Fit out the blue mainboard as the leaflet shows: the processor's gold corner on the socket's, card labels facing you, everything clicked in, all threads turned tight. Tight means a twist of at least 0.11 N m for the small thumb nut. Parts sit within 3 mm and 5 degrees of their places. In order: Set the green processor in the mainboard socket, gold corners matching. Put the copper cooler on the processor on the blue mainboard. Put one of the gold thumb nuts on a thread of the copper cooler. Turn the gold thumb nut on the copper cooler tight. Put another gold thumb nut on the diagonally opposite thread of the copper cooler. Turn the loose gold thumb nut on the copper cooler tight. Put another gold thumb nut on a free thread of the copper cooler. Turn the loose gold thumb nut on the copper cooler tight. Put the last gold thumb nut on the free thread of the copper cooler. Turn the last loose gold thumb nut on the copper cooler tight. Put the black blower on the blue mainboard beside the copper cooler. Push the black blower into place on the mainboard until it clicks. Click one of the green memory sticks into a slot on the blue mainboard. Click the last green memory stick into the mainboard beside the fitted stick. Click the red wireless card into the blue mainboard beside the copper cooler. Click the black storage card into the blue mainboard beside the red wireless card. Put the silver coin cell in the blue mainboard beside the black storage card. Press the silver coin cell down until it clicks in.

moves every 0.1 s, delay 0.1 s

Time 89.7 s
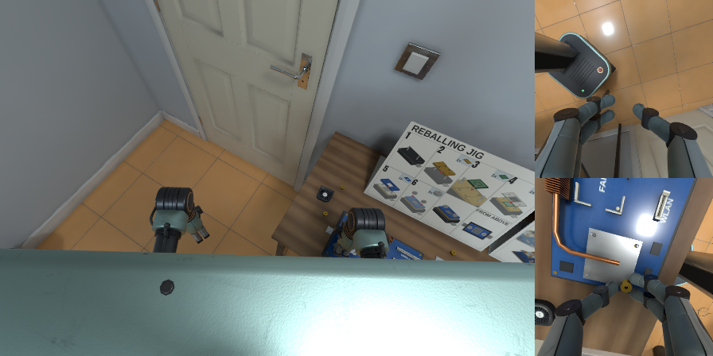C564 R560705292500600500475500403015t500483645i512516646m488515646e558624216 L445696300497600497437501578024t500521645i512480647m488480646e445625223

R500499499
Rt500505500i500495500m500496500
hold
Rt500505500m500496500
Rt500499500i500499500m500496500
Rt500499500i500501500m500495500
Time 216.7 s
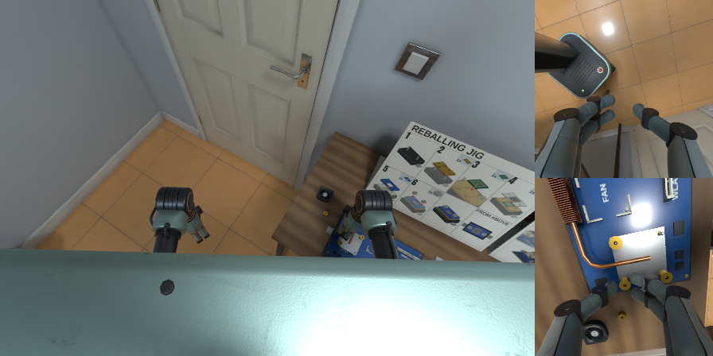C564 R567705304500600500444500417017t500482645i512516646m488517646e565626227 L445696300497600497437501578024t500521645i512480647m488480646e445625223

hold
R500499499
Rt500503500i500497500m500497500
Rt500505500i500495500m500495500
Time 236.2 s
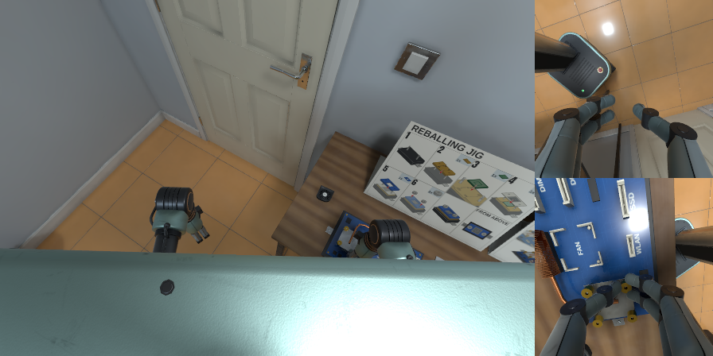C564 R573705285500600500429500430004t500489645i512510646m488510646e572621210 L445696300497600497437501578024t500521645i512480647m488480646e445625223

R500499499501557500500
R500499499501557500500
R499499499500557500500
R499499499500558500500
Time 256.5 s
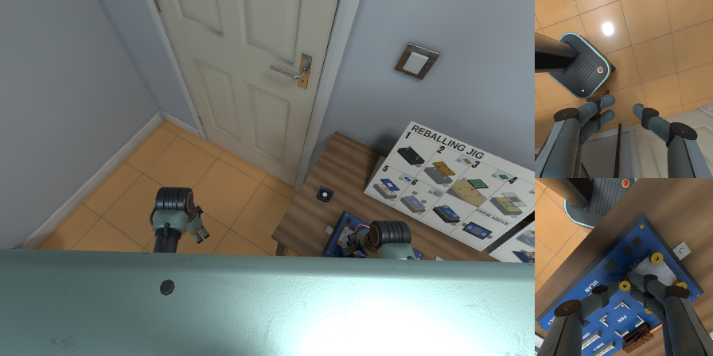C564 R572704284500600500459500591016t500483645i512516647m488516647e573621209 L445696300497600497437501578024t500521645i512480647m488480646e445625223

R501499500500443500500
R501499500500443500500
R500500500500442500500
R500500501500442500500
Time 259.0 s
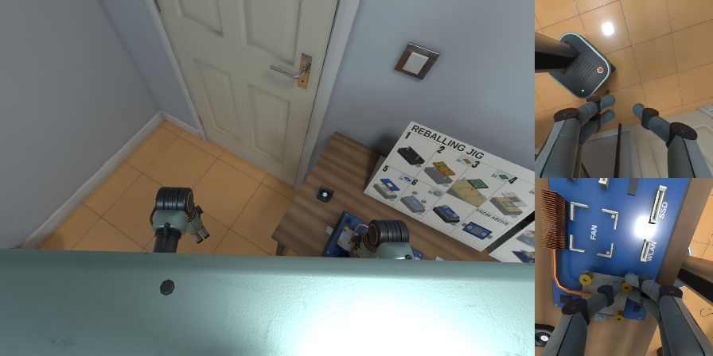C564 R572705285500600500462500408004t500489646i512509647m488511647e572621210 L445696300497600497437501578024t500521645i512480647m488480646e445625223

R500499498500557500500t500510496m500493497
R499499499500557500500t500511495i500492497m500492497
R499499499500558500500
R499499499500557500500
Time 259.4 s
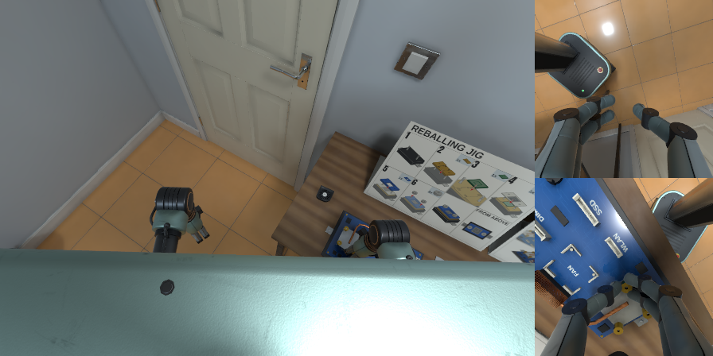C564 R573705284500600500406500467003t500489646i512508646m488511647e572621210 L445696300497600497437501578024t500521645i512480647m488480646e445625224

R499499499500558500500
R499499500500559500500
R498499500501557500500
R499499500501557500500
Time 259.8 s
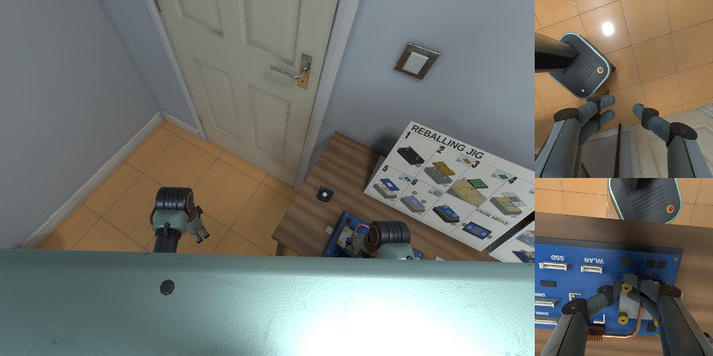C564 R573705284500600499413500550003t500489646i512508646m488511647e573621209 L445696300497600497437501578024t500521645i512480647m488480646e445625224

R499499501500557500500
R499499501500557500500
R499499501500558500500
R499499501500558500500
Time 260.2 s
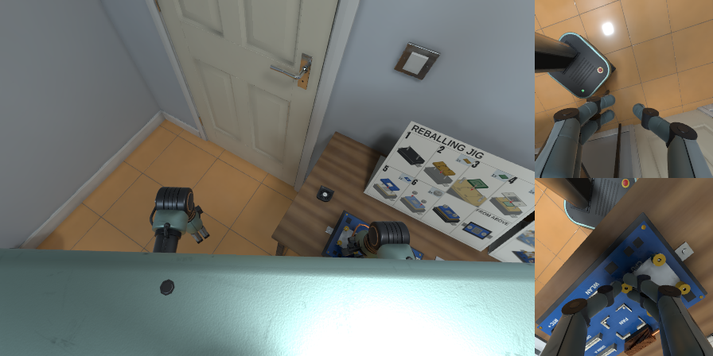C564 R572705284500600499480500598003t500489646i512507646m488511647e572621209 L445696300497600497437501578024t500521645i512480647m488480646e445625224

R499499501500558500500
R500499501500558499500
R500499501500558499500
R500499501500556500500
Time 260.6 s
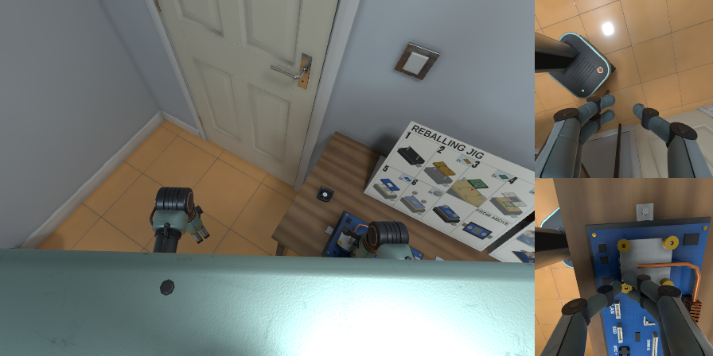C564 R572705284500600499561501579003t500489646i512507646m488511647e572621209 L445696300497600497437501578024t500521645i512480647m488480646e445625223

R501499501501558500500
R501499501500558499500
R501499501500558499500
R501499501500558500500
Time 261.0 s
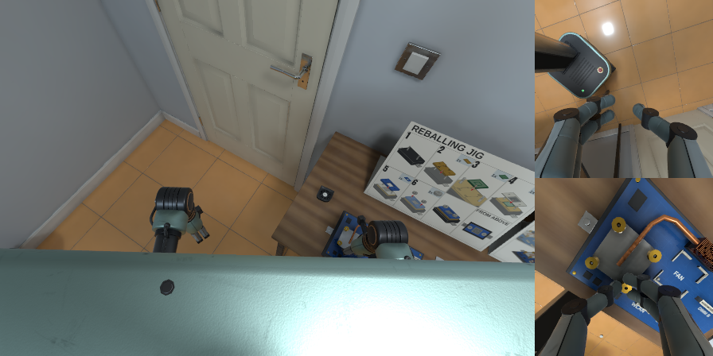C564 R571705284500600500600500507003t500489646i512507646m488511647e571621209 L445696300497600497437501578024t500521645i512480647m488480646e445625223

R501499500500559500500
R501499500500557500500
R501499500500557500500
R501499499500557500500
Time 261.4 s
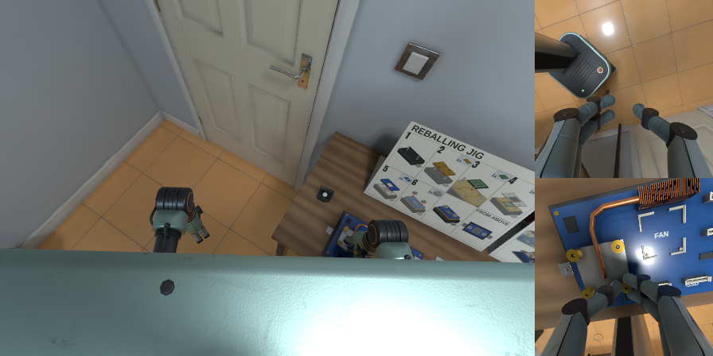C564 R572705285500600500571500429003t500489646i512507646m488511647e572621210 L445696300497600497437501578024t500521645i512480647m488480646e445625223

R500499499500548499500t500506498i500497499m500495498
R500499499500525499500t500501500i500499500m500499500
Rt500499500i500501500m500501500
Rt500497500i500502500m500502500
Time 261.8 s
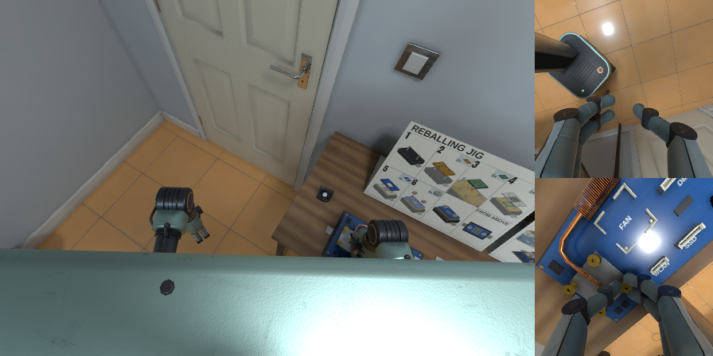C564 R572705285501600500524500403004t500489646i512508647m488512647e571621210 L445696300497600497437501578024t500521645i512480647m488480646e445625223

Rt500496499i500504499m500504499
Rt500494500i500508500m500506500
Ri500509500m500506500
Rt500497500i500508500m500502500
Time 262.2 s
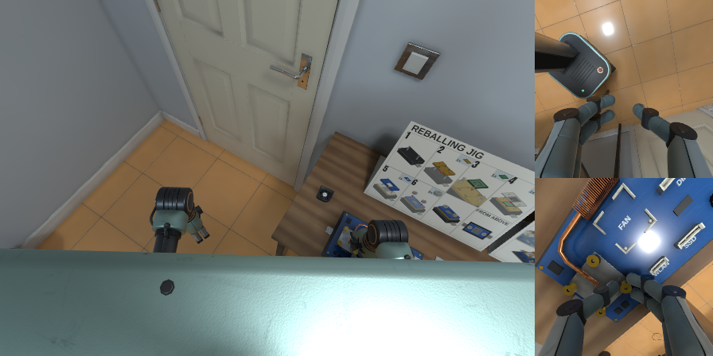C564 R572705285500600500524500403014t500484646i512513646m488517647e571621210 L445696300497600497437501578024t500521645i512480647m488480646e445625223

Ri500503500m500499500
hold
R500499500500489500500i500499500
R499498500500467500500
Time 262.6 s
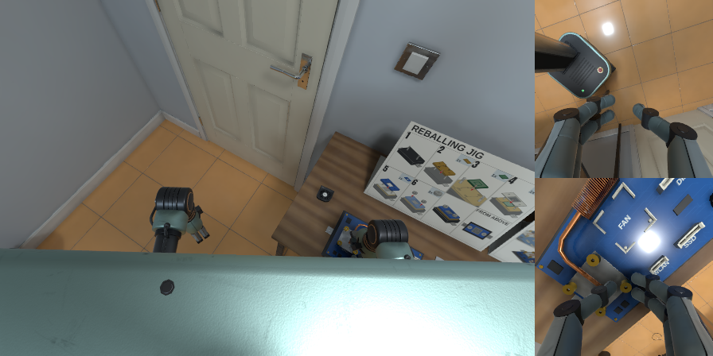C564 R572705285501600500526500403019t500482646i512518646m488517647e572621210 L445696300497600497437501578024t500521645i512480647m488480646e445625223

R499497499500449500500
R499498498500443500500
R499499498500441500500
R499499498500442500500
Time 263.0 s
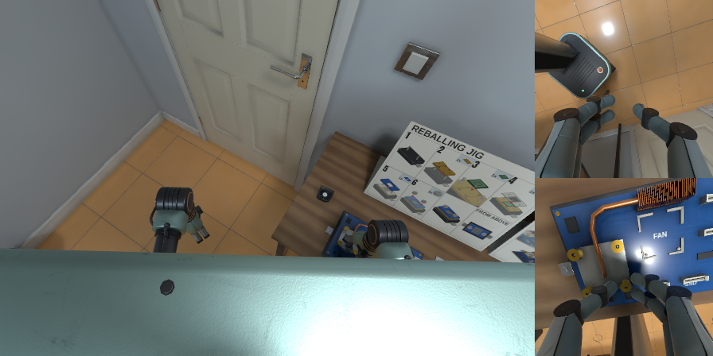C564 R572705285500600500584500445018t500482646i512517646m488517647e571621209 L445696300497600497437501578024t500521645i512480647m488480646e445625223

R500499498500442500500
R500499498500442500500
R500500498500441500500
R500500499500442500500
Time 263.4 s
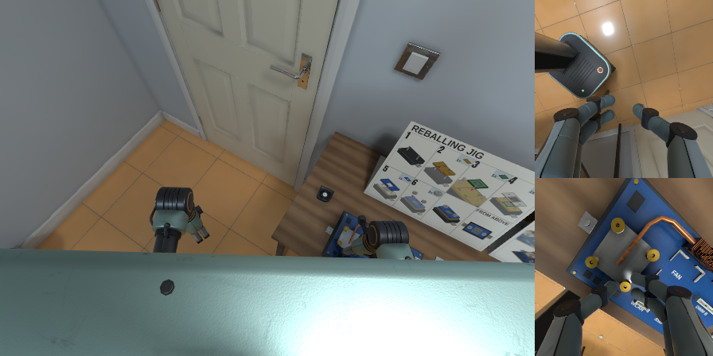C564 R572704284500600500596500528018t500482646i512517646m488517647e571621209 L445696300497600497437501578024t500521645i512480647m488480646e445625223

R501499499500443500500
R501499499500443500500
R501500498499443500500
R501500499499441500500
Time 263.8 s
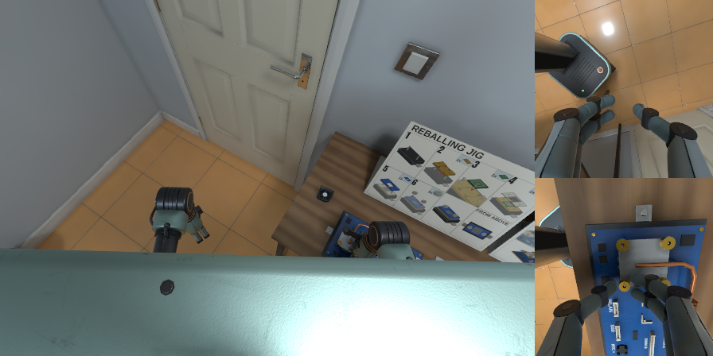C564 R572705284500600500542500591018t500482646i512517646m488517647e572621209 L445696300497600497437501578024t500521645i512480647m488480646e445625223

R501499500500442500500
R501499500500442500500
R500499499500442500500
R500499500500442500500
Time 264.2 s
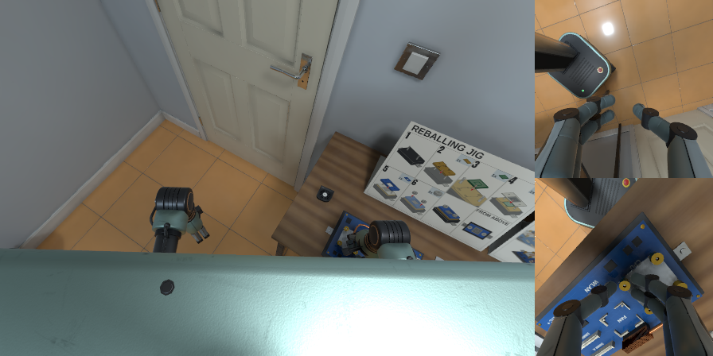C564 R572705284500600499458500591018t500482646i512517646m488517647e572621209 L445696300497600497437501578024t500521645i512480647m488480646e445625223

R500499500500442500500
R501500501500441500500
R501500501500442500500
R500499501500443500500
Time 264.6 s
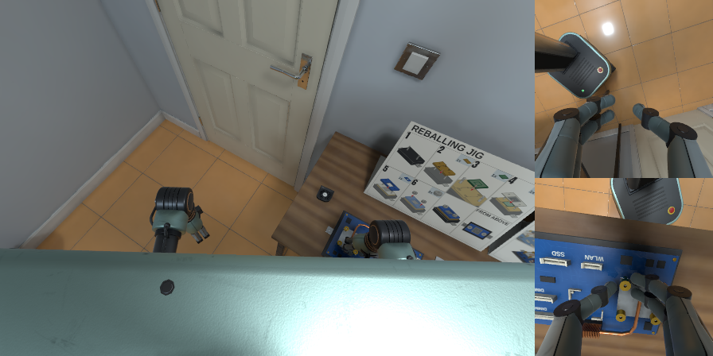C564 R573705284500600500404500527018t500482646i512517646m488517647e573621209 L445696300497600497437501578024t500521645i512480647m488480646e445625223

R499499501500442500500
R497501502500442500500
R496502501500442500500
R497501500500442500500
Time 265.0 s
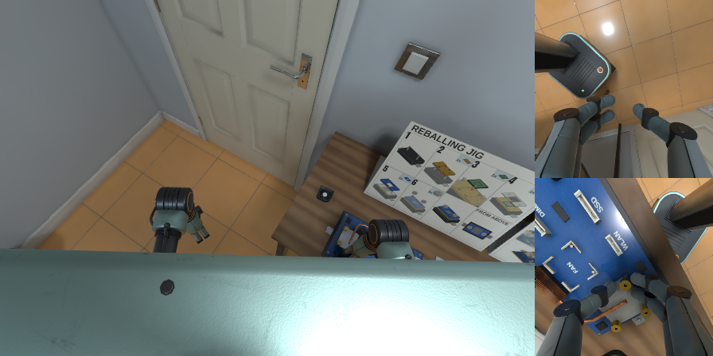C564 R572705285500600500416500445018t500482646i512517646m488517647e572621210 L445696300497600497437501578024t500521645i512480647m488480646e445625223

R498500500500452500500
R499499500500476500500
R500499499
hold
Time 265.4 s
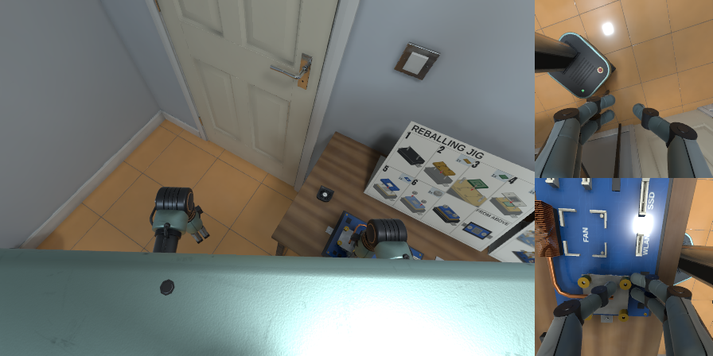C564 R571705285500600500457500410018t500482645i512517646m488517647e571621210 L445696300497600497437501578024t500521645i512480647m488480646e445625223

hold
Rt500505500i500495500m500495500
hold
Rt500505500i500495500m500494500
Rt500505500i500498500m500494500
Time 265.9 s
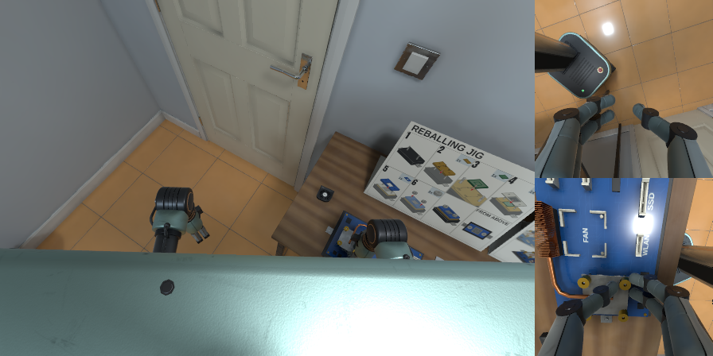C564 R572705285500600500456500410012t500485646i512514647m488514647e571621210 L445696300497600497437501578024t500521645i512480647m488480646e445625223

Rt500501500i500501500m500494500
Rm500494500
Rt500504499i500497499m500498499
Rt500511496i500491497m500495497
